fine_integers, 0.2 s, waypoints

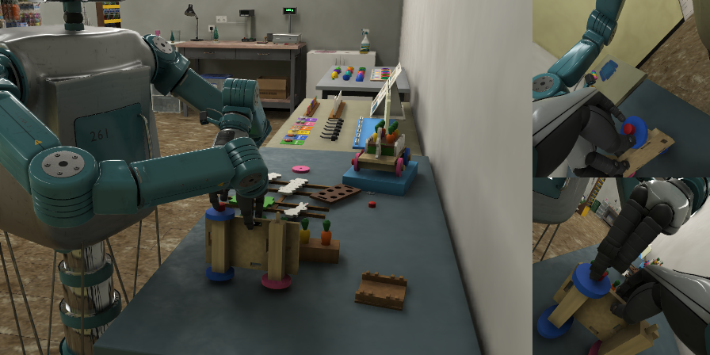R 438 41 975, -8 19 -98, -25 95 21, 5, tips 18 40 122, 23 61 126, 6 59 125. L 379 15 1025, 3 -5 -100, -22 97 -5, 18, tips 15 -24 125, 15 -70 126, 6 -43 74. Base. Camera 909 -825 1403, -43 85 -32, 89 45 0
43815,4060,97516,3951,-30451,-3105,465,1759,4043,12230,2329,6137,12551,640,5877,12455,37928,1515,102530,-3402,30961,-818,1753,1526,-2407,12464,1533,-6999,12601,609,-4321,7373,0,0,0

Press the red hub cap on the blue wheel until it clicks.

43826,3989,97509,3833,-30448,-3172,0,1780,4765,11973,2247,5636,12327,617,5514,12290,37995,1292,103332,-3704,31094,-1219,1791,1548,-2377,12464,1523,-6970,12595,577,-4344,7317,-1,7,7
